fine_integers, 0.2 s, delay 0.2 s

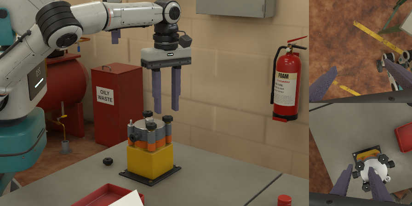R 524 -126 192, 0 0 -100, -91 -42 0, 42. L 351 445 296, 0 0 -100, 0 -100 0, 128. Camera 484 -1299 572, 1 95 -30, 100 -1 -2
52436,-12622,19226,26423,-16972,-32,4184,35071,44488,29558,31410,1,21,12800

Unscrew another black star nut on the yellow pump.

52683,-12652,16332,25914,-17757,-43,4184,35075,44471,29574,31407,-1,10,12800
